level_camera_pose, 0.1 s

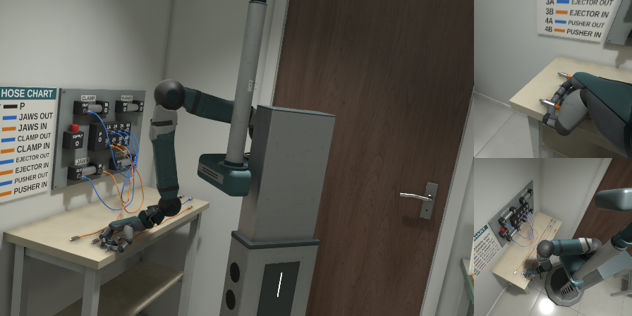R -313 605 1415, -24 81 -54, -95 -7 32, 1, tips 19 34 106, 18 57 107, 6 43 71. Base. Camera 602, 3 18 98, 99 -15 0
R422651604476581446405493532001t500500500i500500500m500500500 B500500500

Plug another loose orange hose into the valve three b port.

R422652604476581446406493532000t501513493i503487492m500500497
